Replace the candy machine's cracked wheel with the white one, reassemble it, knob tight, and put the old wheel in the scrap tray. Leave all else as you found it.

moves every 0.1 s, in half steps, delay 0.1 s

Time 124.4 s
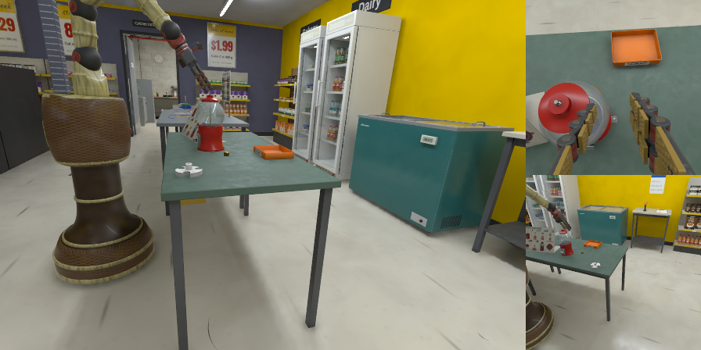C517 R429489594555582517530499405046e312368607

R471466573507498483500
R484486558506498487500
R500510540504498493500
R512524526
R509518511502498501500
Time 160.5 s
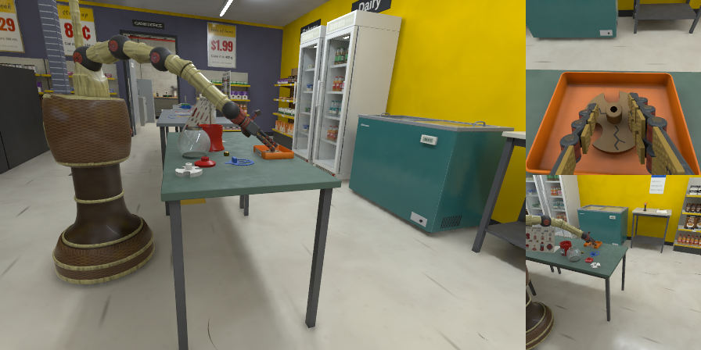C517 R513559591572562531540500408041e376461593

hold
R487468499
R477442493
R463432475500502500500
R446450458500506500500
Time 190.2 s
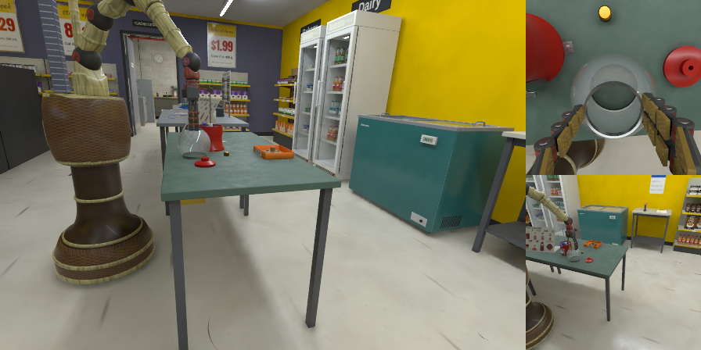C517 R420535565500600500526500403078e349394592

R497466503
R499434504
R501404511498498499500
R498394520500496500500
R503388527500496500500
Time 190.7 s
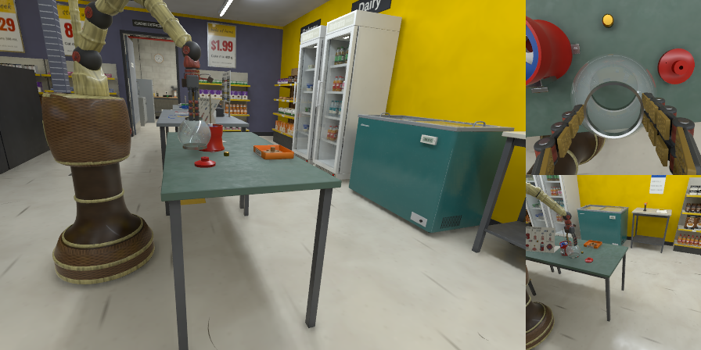C517 R420521567500600500527499404078e344387594

R508390531502494501500
R506394532502494501500
R506392532500494500500
R505392534500494500500
R505390534501494498500
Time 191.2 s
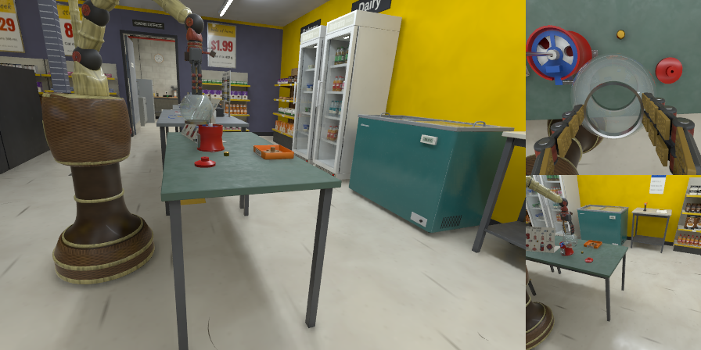C517 R422492575500600499532499405078e334375601

R505392537501494498500
R507394538502494501500
R507396543502492501500
R507400549500490500500
R509406559500488500500
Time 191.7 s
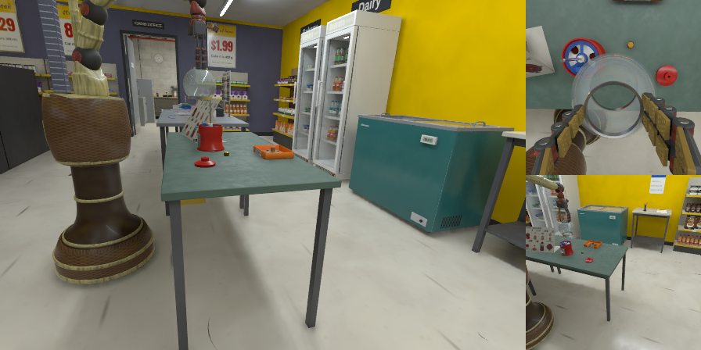C517 R424465586500600500538500408078e326368607

R511416569500488500500
R514444584501486498500
R516474594501484498500
R514518590500484500500
R512552574502486501500
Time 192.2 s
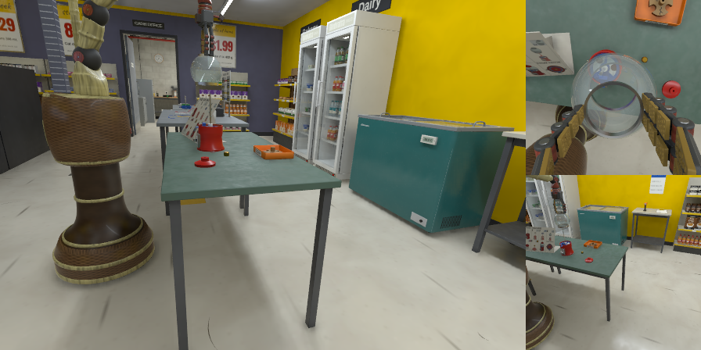C517 R428451607500600499550499413078e324365615

R506582542503492500500
R499596513
R494602500
R493602499
R494602500
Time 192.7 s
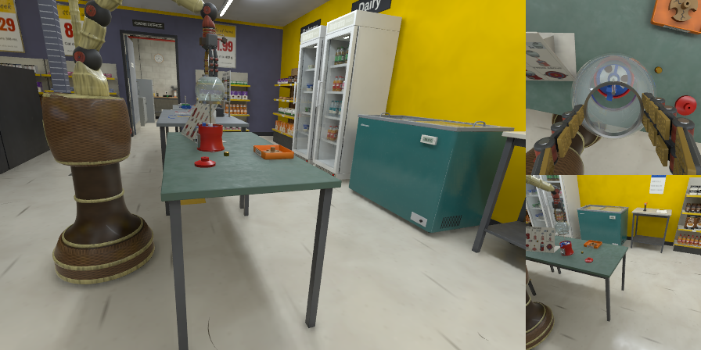C517 R430476615500600500555500416078e331370618

R496600502
R497580500
R496554499
R496524499
hold
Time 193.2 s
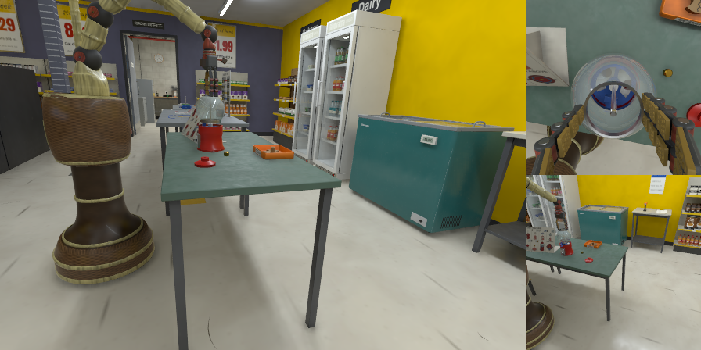C517 R430498615500600500555500416078e338377618

hold
hold
R497496500
R497502500
R499512502
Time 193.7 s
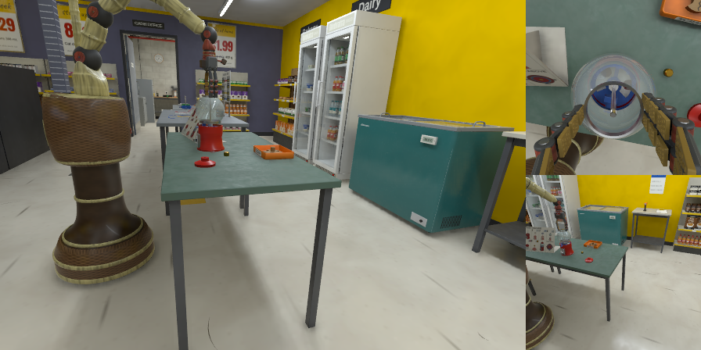C517 R430499615500600500555500416078e339377618

R497516503
R497514503
R497512500
R497512500
R496508502
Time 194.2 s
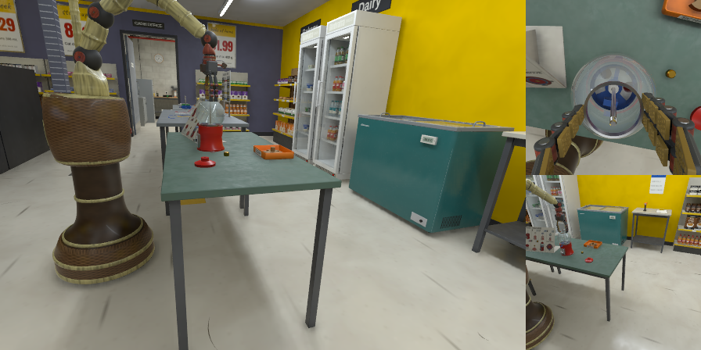C517 R430504615500600500555500416078e341379618

hold
R496500502
hold
hold
R496502502500500500522
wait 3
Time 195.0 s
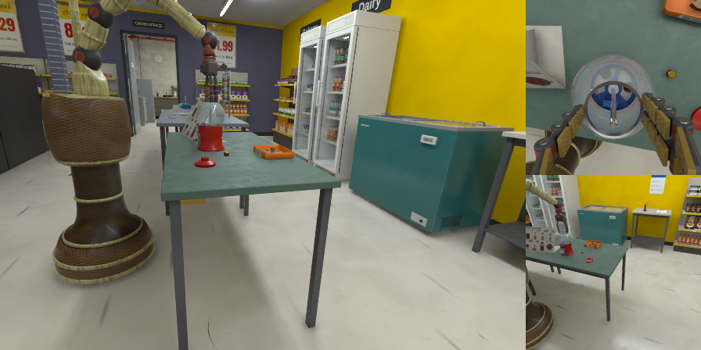C517 R430505615500600500555500416078e341380618

hold
R497496500
hold
hold
hold
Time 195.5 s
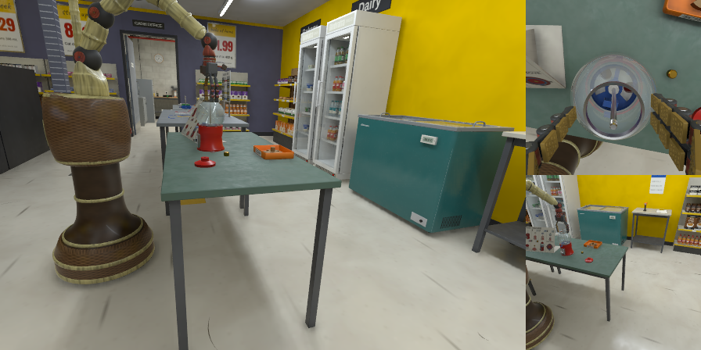C517 R430505615500600500555500416100e341380618

hold
R499468502
R497438500
R496416499
R492418493500500500460
R491448474503504497460
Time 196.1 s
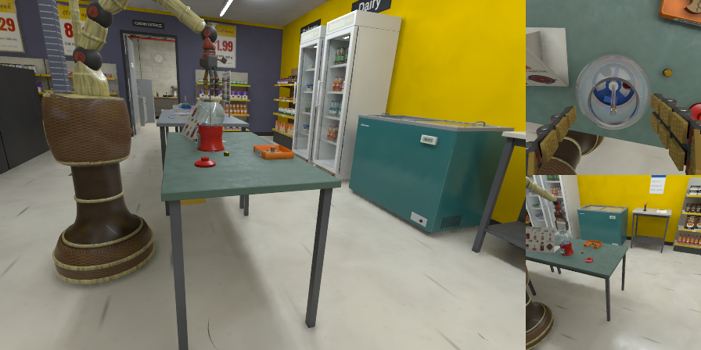C517 R430495615500600500555500416100e337376618

R487488448505508491460
R481518425509510487500
R476530412510512482460
R473536407509514481460
R473536407507514483460
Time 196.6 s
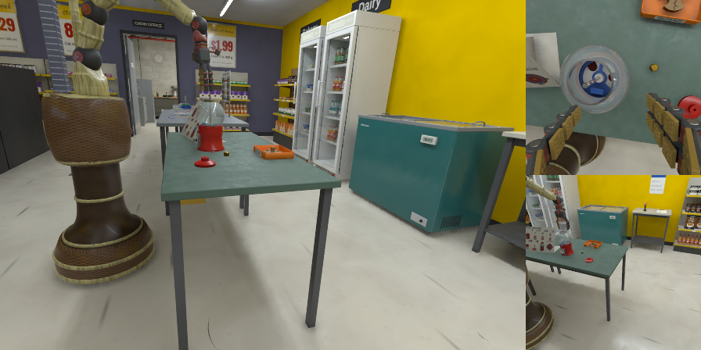C517 R426493600510599506548501413085e330372610

R476538409507514483500
R477540411507514480500
R479542409507514480500
R483542408504512480500
R489548410506512478500
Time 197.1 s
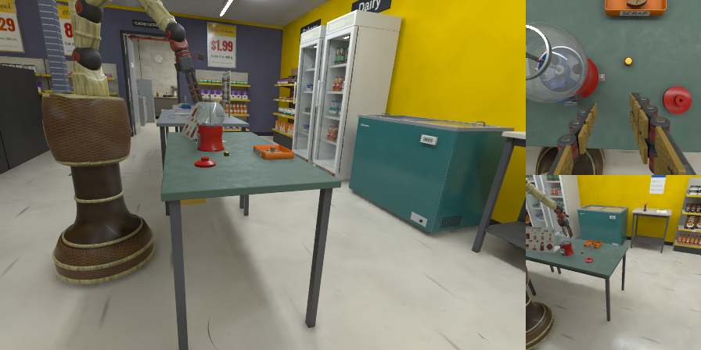C517 R421504574528595512537501407045e325373597

R494552412506512478500
R500556415506510478500
R506558417504508480500
R512562420504508480500
R519564426503508479500e524574436
